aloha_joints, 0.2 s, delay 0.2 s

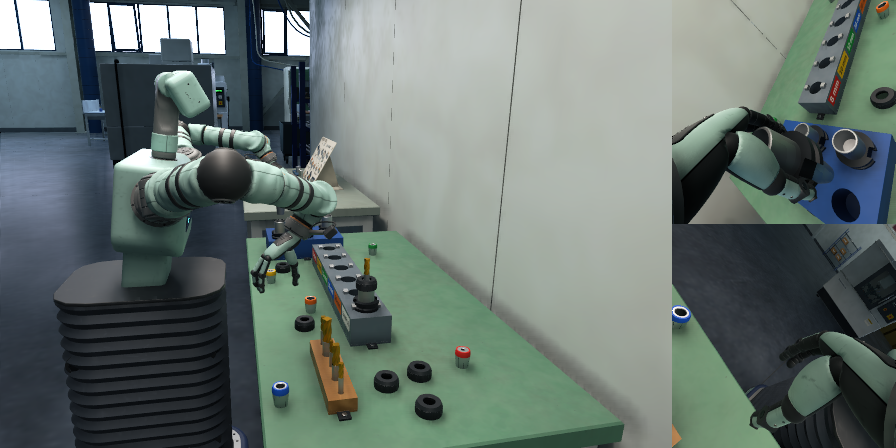R joints 103 88 -101 123 -103 125 -8, 312 -328 173, 0 0 -100, -97 -25 0, 66, tips 13 0 105, 20 79 106, 5 79 105. L joints 102 125 -98 122 132 -55 -9, 386 415 225, 0 0 -100, -85 53 0, 55, tips 13 -3 106, 20 -70 105, 6 -71 105. Torso joints 224. Camera 239 -1313 576, 19 95 -26, 98 -20 1
[1.780, 2.181, -1.712, 2.121, 2.296, -0.961, -0.160, 0.69, 0.013, -0.003, 0.106, 0.020, -0.070, 0.105, 0.006, -0.071, 0.105, 1.801, 1.544, -1.757, 2.153, -1.804, 2.184, -0.145, 0.82, 0.013, 0.000, 0.105, 0.020, 0.079, 0.106, 0.005, 0.079, 0.105, 0.224]

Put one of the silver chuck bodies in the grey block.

[1.749, 1.989, -1.549, 2.259, 2.056, -0.931, 0.301, 0.50, 0.015, -0.042, 0.099, 0.018, -0.048, 0.102, 0.005, -0.051, 0.099, 1.605, 1.742, -1.764, 1.960, -1.645, 1.993, 0.045, 0.82, 0.013, 0.000, 0.105, 0.020, 0.079, 0.105, 0.005, 0.078, 0.105, 0.224]
